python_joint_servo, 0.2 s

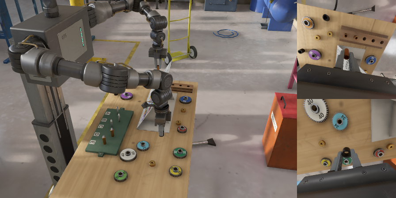R joints 85 3 -112 63 -68 5 146, 585 -77 115, 0 0 -100, -11 99 0, 26. L joints 97 67 -115 112 -71 -5 47, 419 459 174, 1 0 -100, 100 4 1, 16. Torso joints 924. Base. Camera 844 -1042 988, -26 78 -56, 95 30 -2
right.servo_j([1.482, 0.044, -1.947, 1.107, -1.193, 0.084, 2.553])
right.gripper.move(0.026)
left.servo_j([1.685, 1.165, -2.008, 1.955, -1.243, -0.090, 0.812])
left.gripper.move(0.016)
torso.move(0.924)
base.move(0.000, 0.000, 0.000)

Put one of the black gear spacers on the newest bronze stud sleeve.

right.servo_j([1.482, 0.042, -1.947, 1.106, -1.194, 0.085, 2.554])
right.gripper.move(0.000)
left.servo_j([1.671, 1.101, -1.978, 2.126, -1.278, -0.130, 1.044])
left.gripper.move(0.000)
